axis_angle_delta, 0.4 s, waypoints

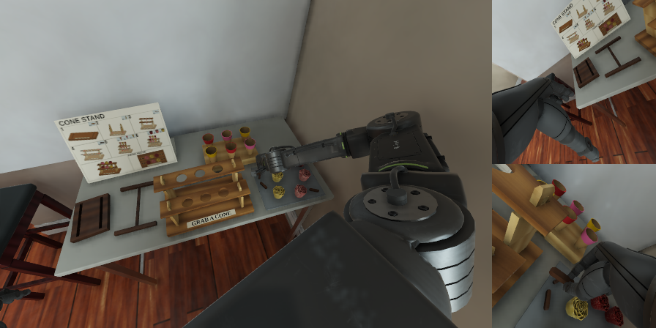R 465 -358 138, 0 -1 -100, 95 -30 1, 0, tips 12 30 104, 13 47 106, 5 38 53, -8 35 48, -18 34 44. L 377 349 262, 0 0 -100, -100 0 0, 81, tips 13 10 103, 18 -89 104, 3 -89 105, -11 -90 102, -24 -88 86. Base. Head -34 52. Camera 114 -43 774, 51 -35 -78, -57 -82 0

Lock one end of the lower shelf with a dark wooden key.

right position: -2.4 6.6 0.1; rotation: 0.44 0.67 0.60 0.7; gripper: 0.0; thumb: 0.1 1.3 -0.5; index: 0.2 -1.3 -0.5; middle: 0.0 -0.1 0.0; ring: 0.0 0.0 0.0; little: 0.0 0.0 0.0
left position: 0.0 0.0 0.0
head: 0.2 0.0
